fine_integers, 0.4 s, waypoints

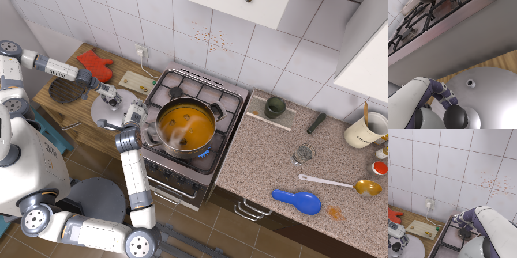R 459 37 433, -14 53 -84, 75 61 26, 96, tips 15 -12 123, 21 106 124, 4 106 125, -13 107 122, -28 104 102. L 418 376 80, -1 0 -100, -87 50 1, 48, tips 15 -16 124, 23 -78 125, 6 -78 126, -10 -40 66, -22 -39 59. Base. Camera 427 -516 1326, 24 38 -89, 89 -46 5
45938,3678,43323,-10778,-24895,-6354,9600,1496,-1206,12306,2109,10567,12423,397,10635,12531,-1253,10672,12162,-2812,10439,10221,41775,37636,7965,15665,-27175,-132,4752,1468,-1559,12446,2347,-7795,12546,619,-7828,12556,-1004,-3996,6605,-2173,-3944,5930,0,0,0

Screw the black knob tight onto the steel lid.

45940,3668,43318,-10777,-24900,-6356,9600,1492,-1200,12307,2112,10562,12425,393,10631,12533,-1256,10666,12164,-2814,10435,10224,41841,37594,8007,20852,-23465,-18,4744,1458,-1589,12443,2349,-7784,12547,622,-7834,12552,-1007,-3987,6606,-2183,-3961,5876,2,10,1
